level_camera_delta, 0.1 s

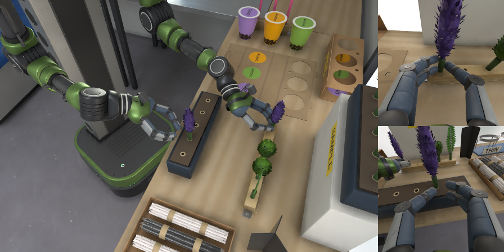R -61 646 468, 83 36 -43, -46 0 -89, 18, tips 0 -17 145, 12 18 146, -12 17 146. L 238 692 521, 82 35 -46, -49 0 -87, 9, tips 0 15 146, 12 -12 147, -12 -12 147. Base. Camera 1524, -2 80 60, 100 3 0

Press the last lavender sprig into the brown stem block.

R483494453499501500502t500499501i500500500m500501500 L501478500500500500491t500487494i500510495m500509495 B500500500
